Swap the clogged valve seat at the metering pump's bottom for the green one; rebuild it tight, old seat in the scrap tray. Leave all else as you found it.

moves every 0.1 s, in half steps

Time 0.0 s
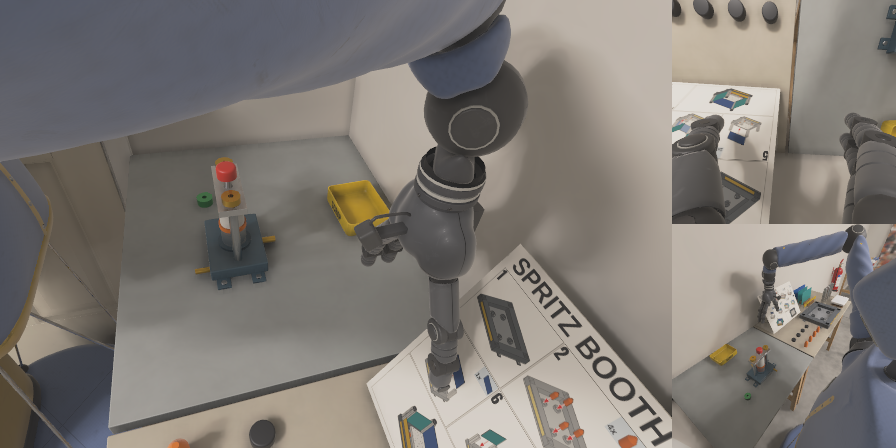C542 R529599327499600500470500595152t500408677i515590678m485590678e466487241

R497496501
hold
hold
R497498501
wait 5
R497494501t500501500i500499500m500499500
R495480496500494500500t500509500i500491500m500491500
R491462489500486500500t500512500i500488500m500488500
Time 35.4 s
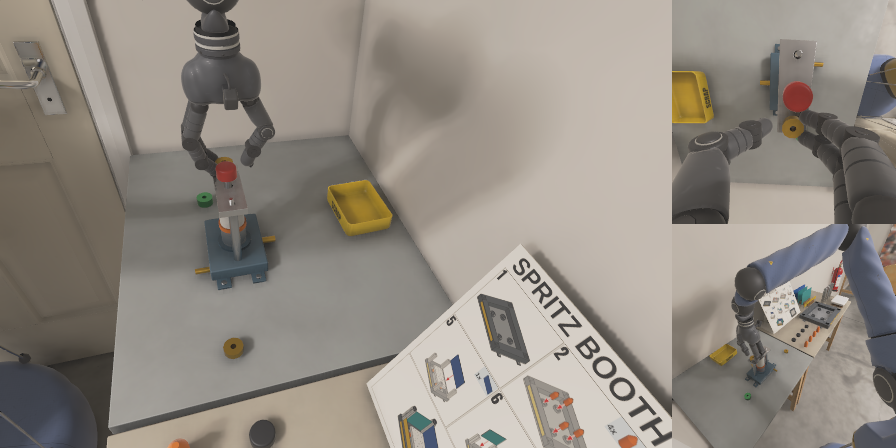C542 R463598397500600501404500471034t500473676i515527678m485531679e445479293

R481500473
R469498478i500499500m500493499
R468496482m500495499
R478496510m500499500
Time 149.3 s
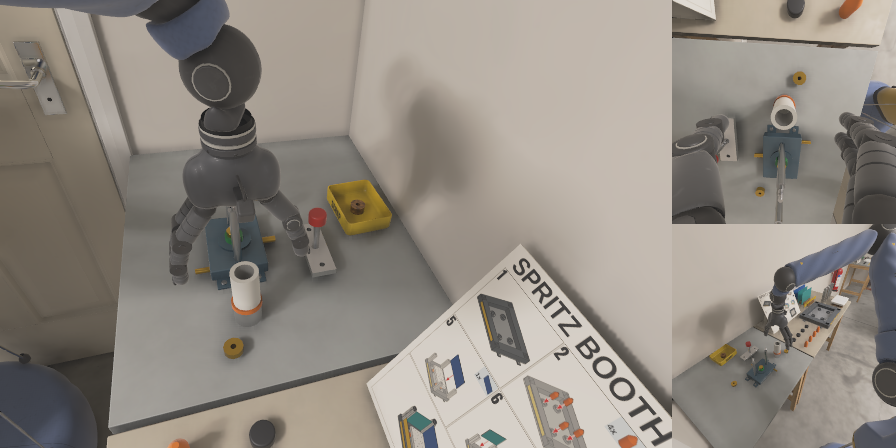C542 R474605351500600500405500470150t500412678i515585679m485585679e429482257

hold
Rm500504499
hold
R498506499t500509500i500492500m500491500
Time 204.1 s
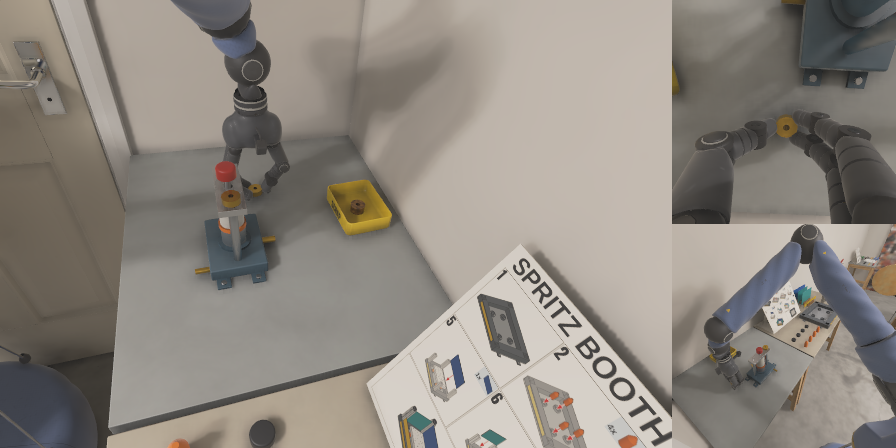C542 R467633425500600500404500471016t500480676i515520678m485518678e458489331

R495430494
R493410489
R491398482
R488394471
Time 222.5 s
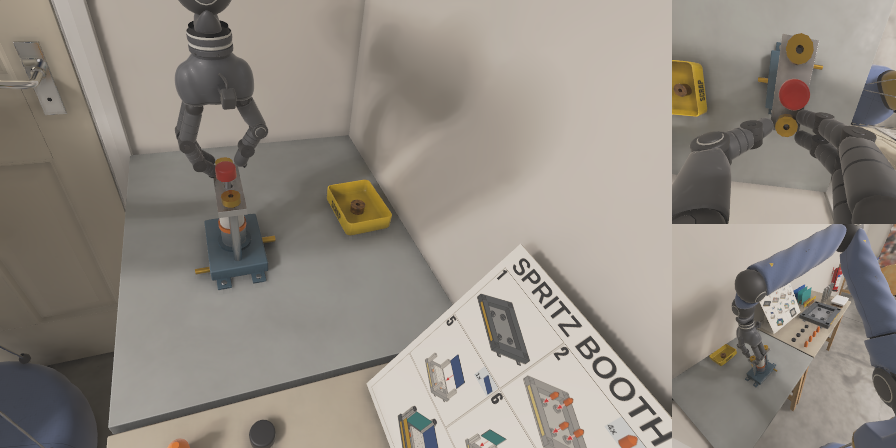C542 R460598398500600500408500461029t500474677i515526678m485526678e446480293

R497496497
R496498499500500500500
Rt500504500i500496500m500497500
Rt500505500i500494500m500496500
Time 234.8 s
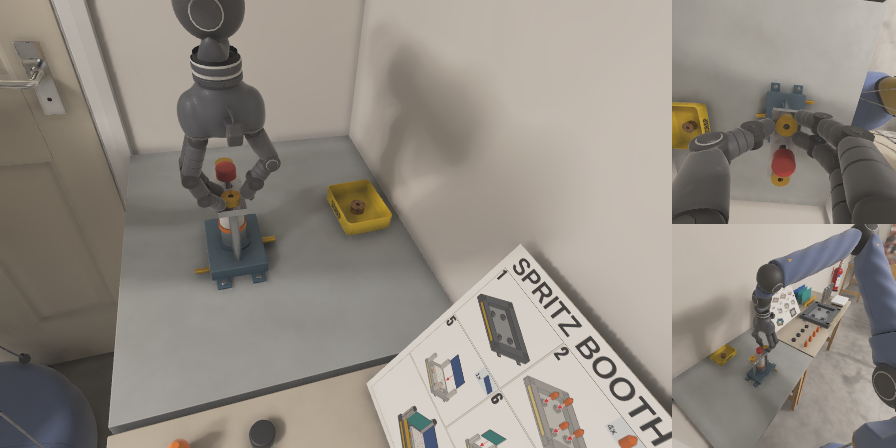C542 R467598376500600500407500464023t500477674i515523678m485521676e440483273

R496496499500472500500m500499500
R497496501500474500500
R497496501500474500500
R498496499500472500500
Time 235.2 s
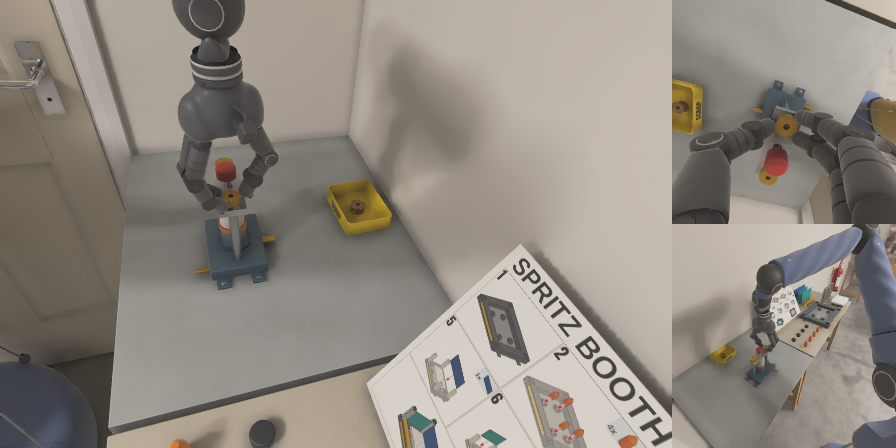C542 R467598376500600500416500445022t500477674i515524678m485521676e439482273

R496498499501472498500i500500499
R496498501501482498500t500501500
R498496499500492500500m500499501
R498496499
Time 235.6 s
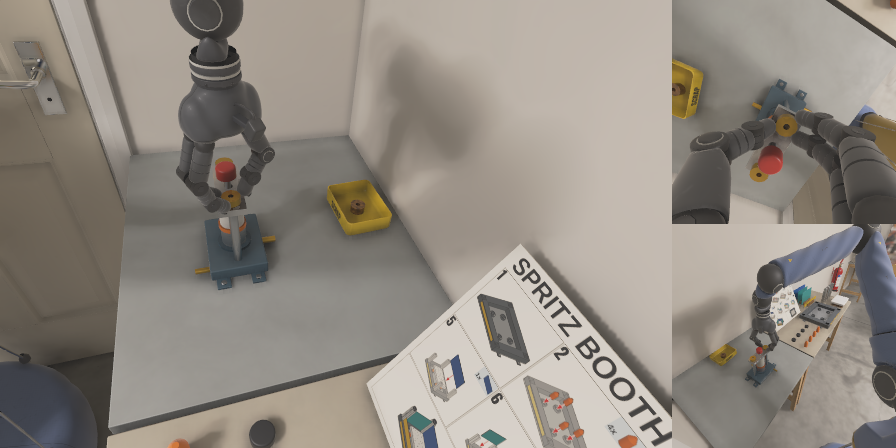C542 R467598376500600500425500434022t500478674i515523677m485521677e439481273

Rm500499500
Rt500497502i500501501m500501501
Rt500500502i500498501m500502501
hold
Rt500503501i500496500
Rt500504500i500495500
Rt500504500i500501500
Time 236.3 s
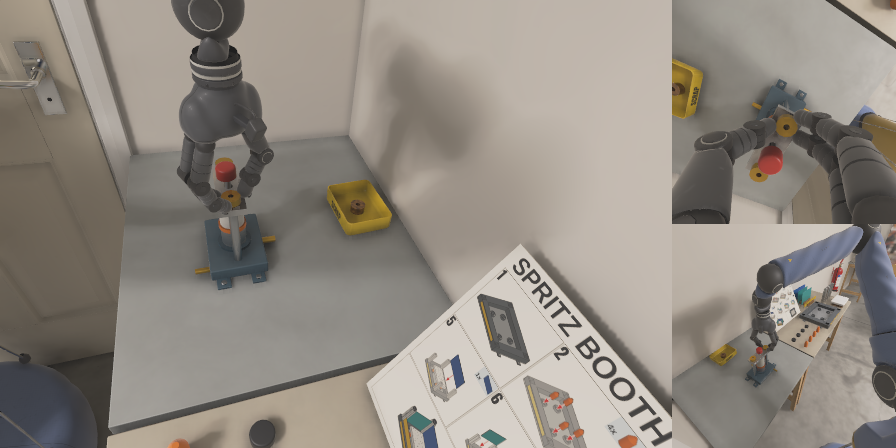C542 R467598376500600500425500434020t500479677i515521678m485522678e439481273

Rt500508497i500494498m500493498
Rt500521490i500483493m500482493
Rt500528485i500476490m500476490
Rt500527486m500479491
Rt500527486m500479492
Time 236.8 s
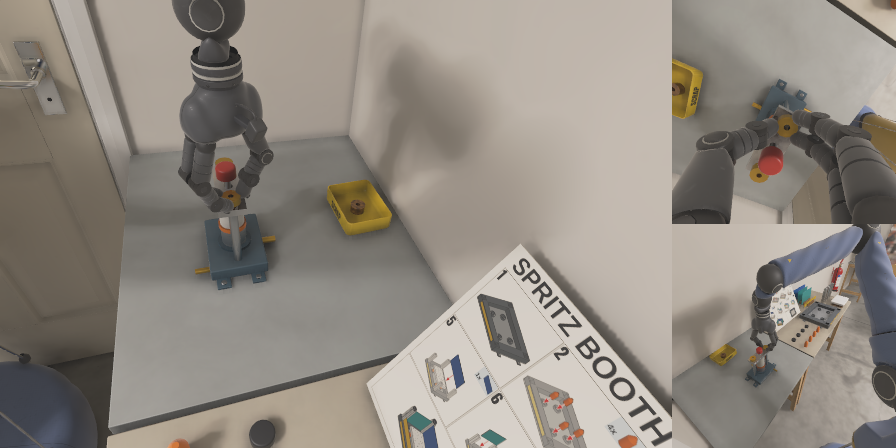C542 R467599376500600500425500434015t500482675i515519677m485518677e439481273

Rt500528486i500477491
Rt500532483i500474489m500476490
Rt500536479i500470486m500472487
R496496499500510500500t500537478i500469486m500471487
R496496499500520500500
R496496499500526500500i500470486
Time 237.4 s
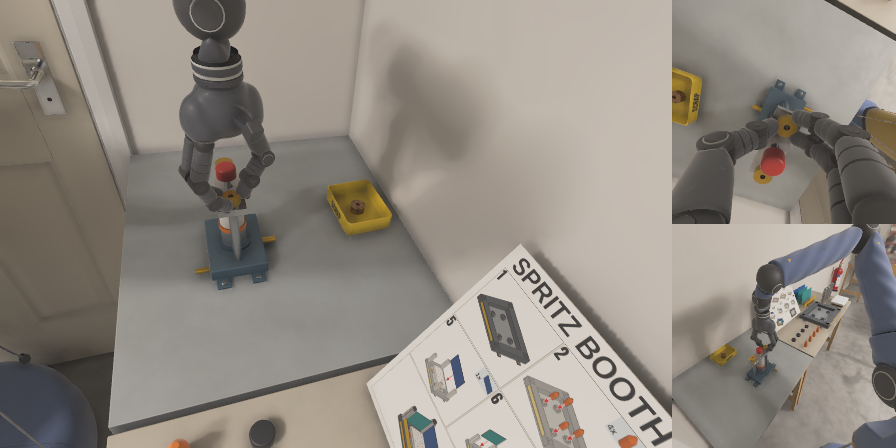C542 R467599376500600500421500439014t500482675i515519677m485518677e439482273

R496496499501528498500
R496496499501530498500
R496496499500530500500
R496496499500524500500
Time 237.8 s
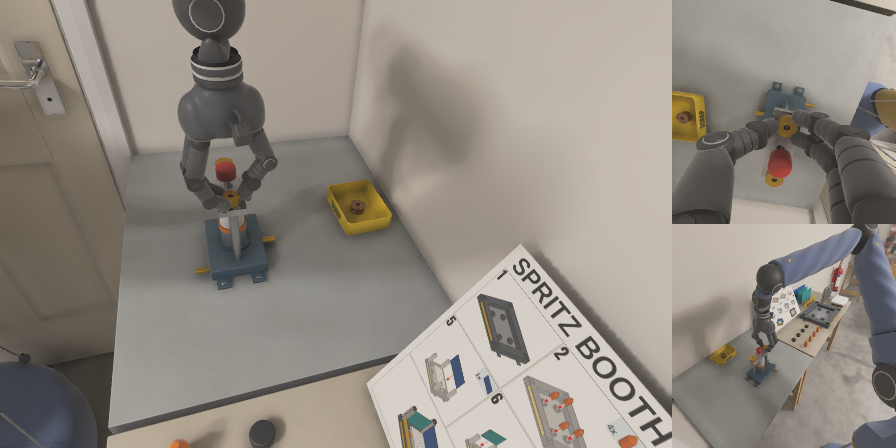C542 R467599376500600500409500458014t500482675i515519677m485518677e440483273

R496496499500518500500
R496496499500514500500
R496496499500512500500
R496496499501512498500
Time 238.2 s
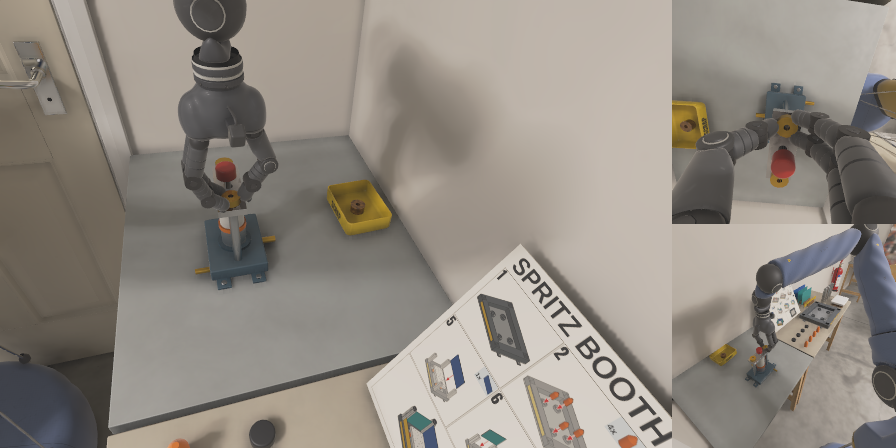C542 R467599376500600500406500465014t500482675i515519677m485518677e440483273

R496496501501512498500
R496496501500512500500
R496496501500514500500
R496496501500514500500
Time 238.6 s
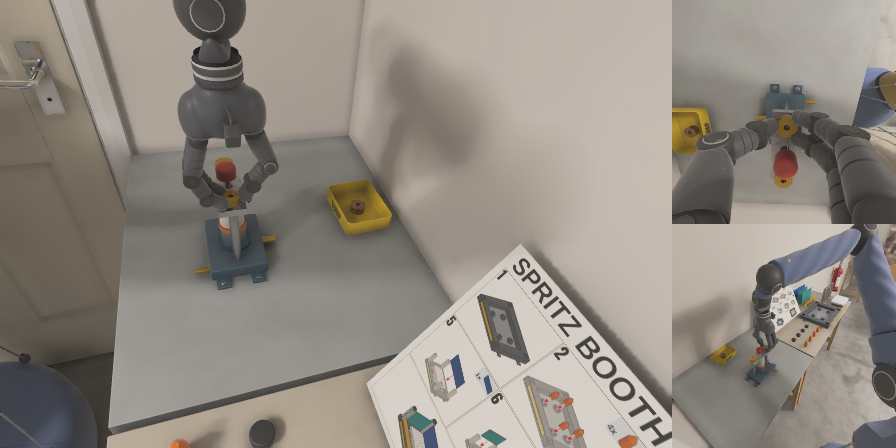C542 R467599376500600500404500472014t500482675i515519677m485519677e440483273

R496496499501514498500
R496496501501514498500
R496496499500498500500
hold
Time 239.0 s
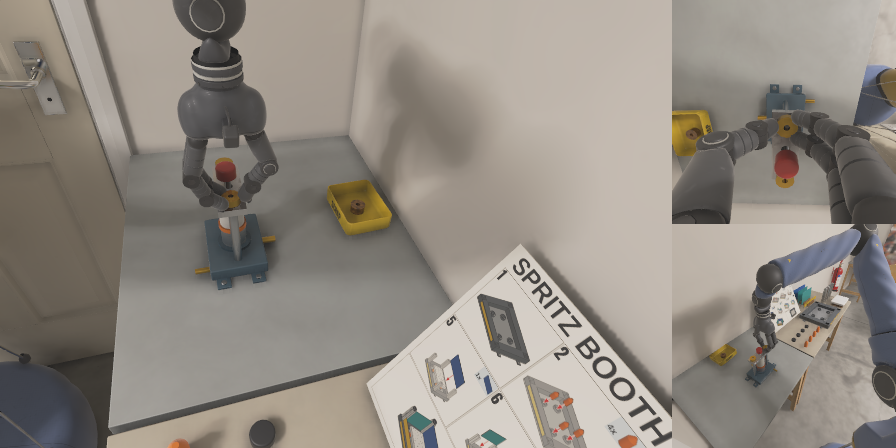C542 R467599376500600500404500472014t500482675i515518677m485519677e440484273

hold
hold
R496496501500502500500
Rt500526487i500480492m500480492
Rt500506498i500495499m500495499
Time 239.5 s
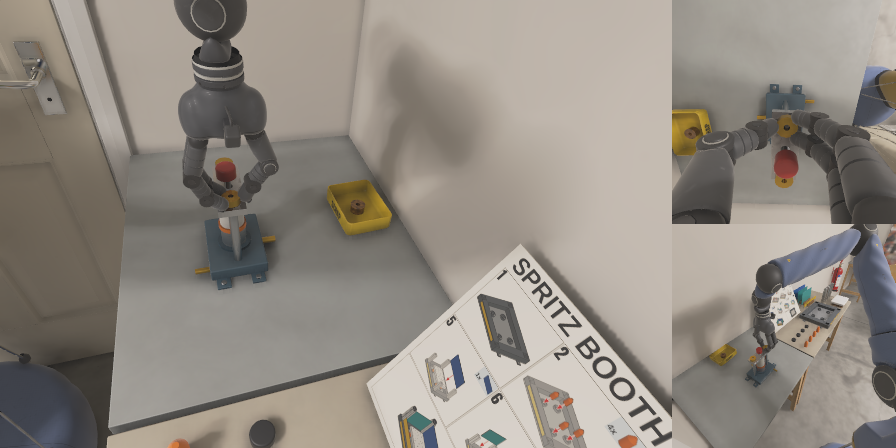C542 R467599376499600500404499472015t500481675i515519677m485519677e440483273

Rt500499500i500501500m500501500
Rt500498500i500502500m500502500
R498498499t500498500i500503500m500503500
Rt500496500i500505500m500505500
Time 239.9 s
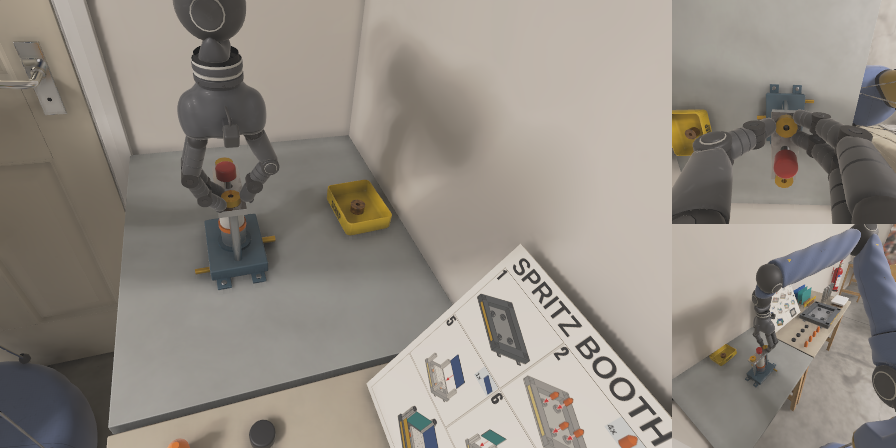C542 R467599376500600500404500473021t500478676i515522678m485522678e440484273

Rt500485500i500516500m500515500
Rt500476500i500527500m500524500
Rt500473500i500529500m500527500
Rt500473500i500527500m500527500
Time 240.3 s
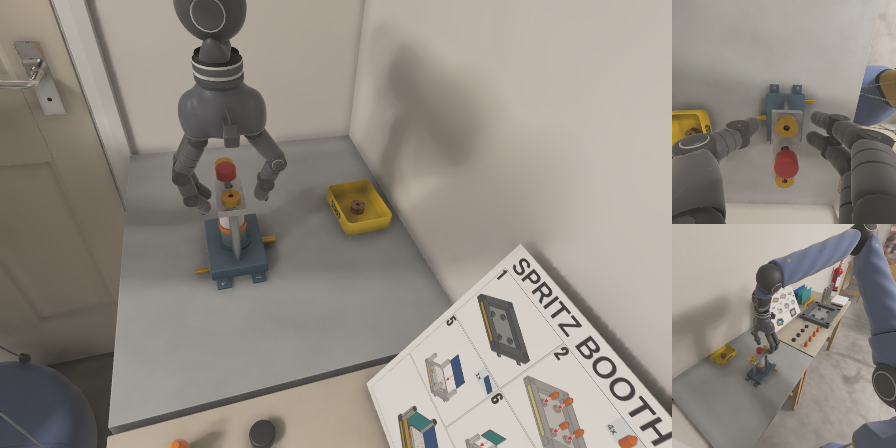C542 R467599376500600500404500473072t500453676i515548678m485546678e441484273

hold
Rt500489500i500509500m500511500
hold
hold
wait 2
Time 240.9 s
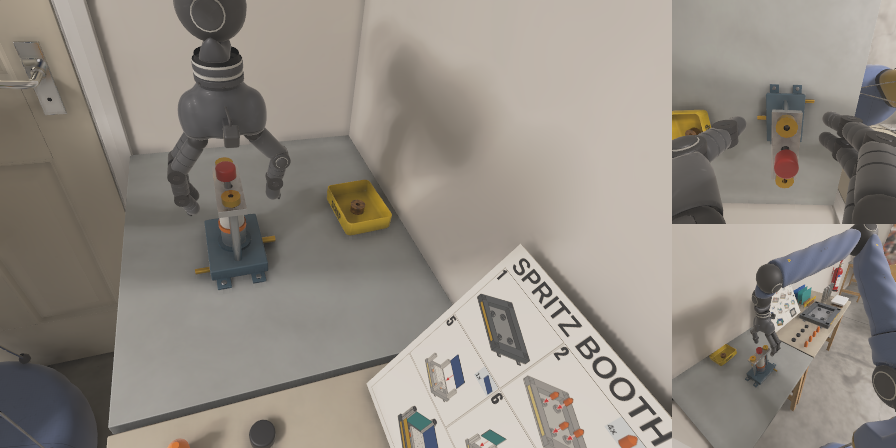C542 R467599376500600500404500473100t500438677i515560678m485560678e441484273

R497494501
R497486501
R496476499
R495462496
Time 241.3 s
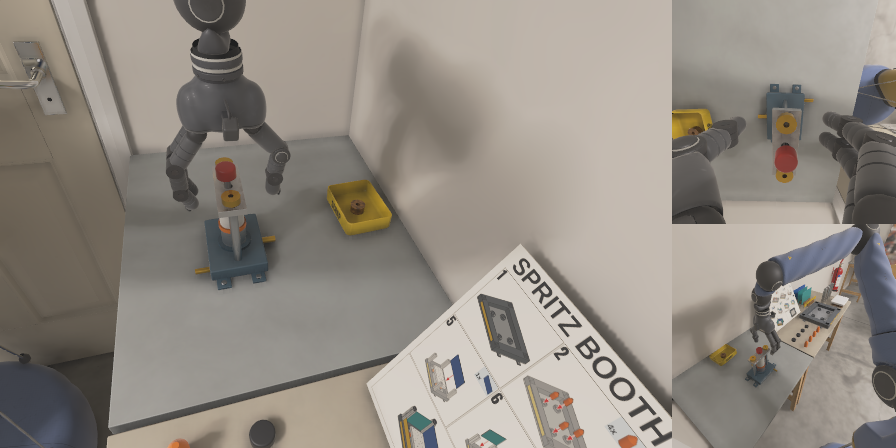C542 R467595376500600500404500473100t500438677i515560678m485560678e440482273

R495450496e475476494
R494436492500498500500e449446501
R491430487e442442499
R490434486
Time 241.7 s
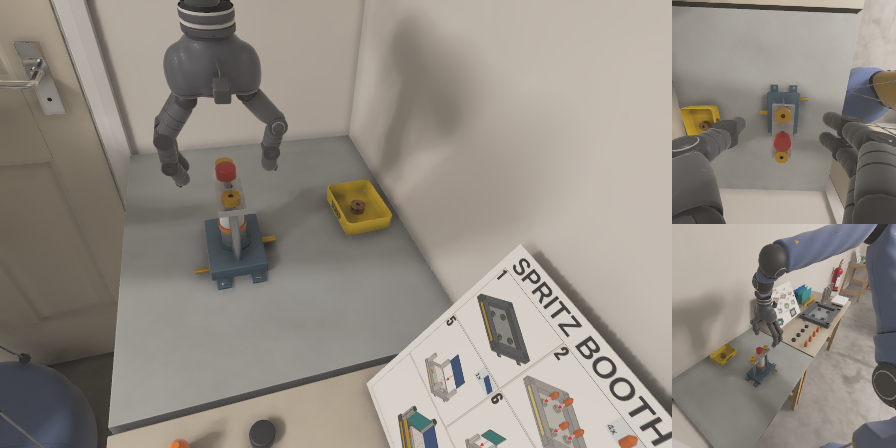C542 R466582374500600500404500472100t500438676i515560678m485560678e429472272

R493448487500498500500
R497464491
R496478492
hold
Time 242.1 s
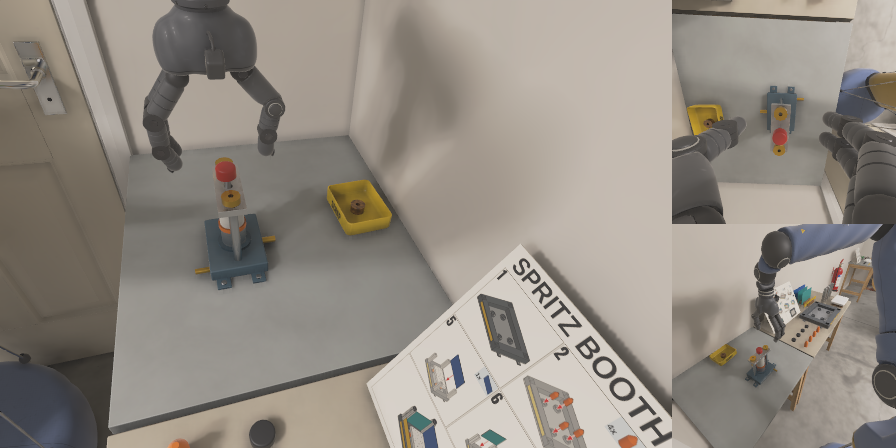C542 R466576372500600500404500472100t500438676i515560678m485560678e425469270

hold
hold
R496496499501500498500
hold
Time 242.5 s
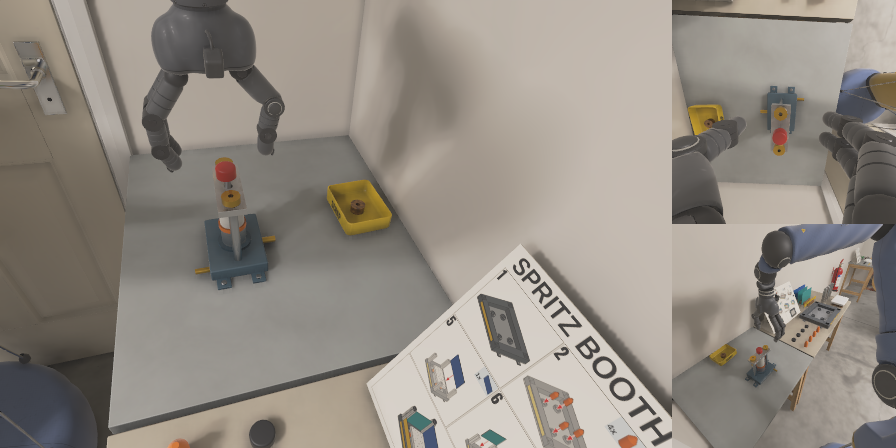C542 R466575372500600500404500472100t500438676i515560678m485560678e424469270

hold
hold
hold
hold
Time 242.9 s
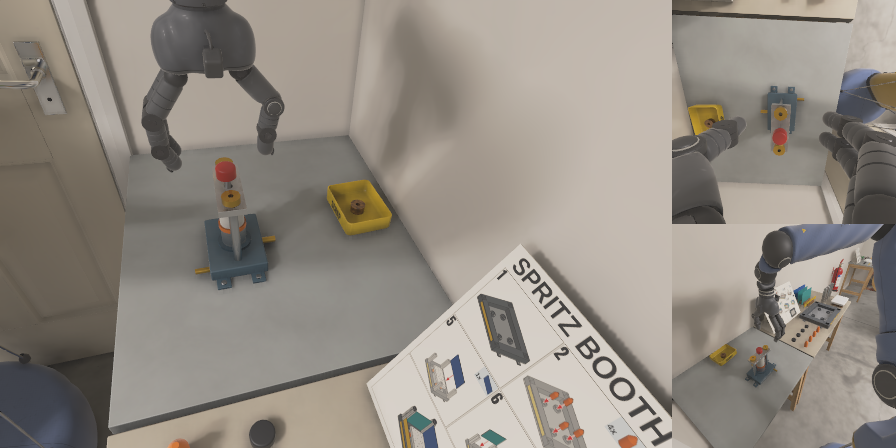C542 R466575372500600500404500472100t500438676i515560678m485560678e424469270

hold
hold
hold
hold
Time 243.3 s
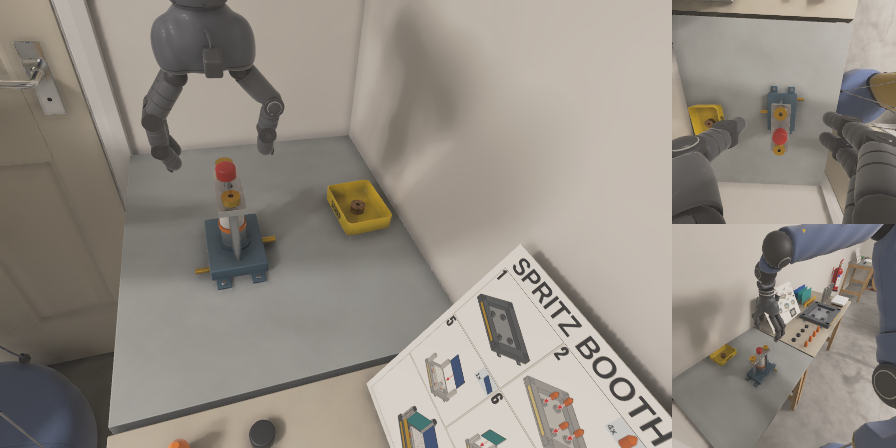C542 R466575372500600500404500472100t500438676i515560678m485560678e424469270

done
